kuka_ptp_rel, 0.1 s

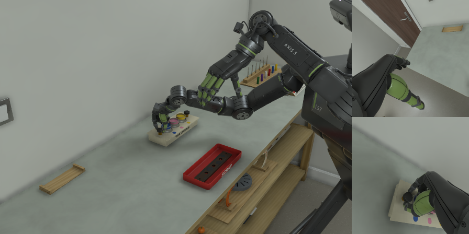R joints 36 31 -5 76 -3 -92 56, 551 -495 70, -1 -1 -100, 40 -92 1, 14, tips 14 27 124, 16 68 125, 7 43 67, -10 40 60, -22 40 55. L joints 114 18 -75 81 76 -99 60, 532 43 452, 0 0 -100, -100 0 0, 96, tips 15 12 123, 21 -106 124, 4 -106 125, -13 -107 122, -28 -104 102. Torso joints 449. Base. Camera 965 909 885, -29 -84 -46, -95 33 0

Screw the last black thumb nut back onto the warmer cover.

R: PTP_REL {A1 -2.13, A2 3.31, A3 0.22, A4 1.38, A5 8.56, A6 4.91, A7 -9.64}
R: GRIP(15.2)
R: SET_thumb({thumb_x 0.9, thumb_y -1.9, thumb_z 0.0})
R: SET_middle({middle_x 0.0, middle_y 0.0, middle_z 1.4})
